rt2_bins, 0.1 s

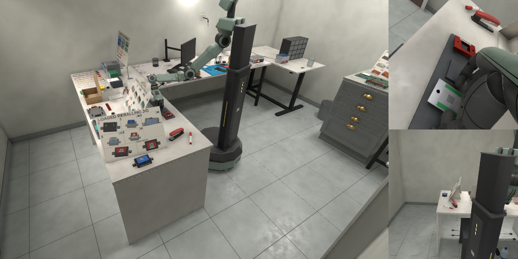R 340 539 14, 0 0 -100, -92 40 0, 31, tips 22 21 131, 21 91 132, 8 52 90, -13 48 80. Base. Camera -984 1708 1019, 50 -64 -58, -77 -64 4

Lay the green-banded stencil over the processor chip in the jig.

0 128 128 128 128 128 128 185 128 128 128 128 128 128 128 128 128 128 128 128 128 128 128
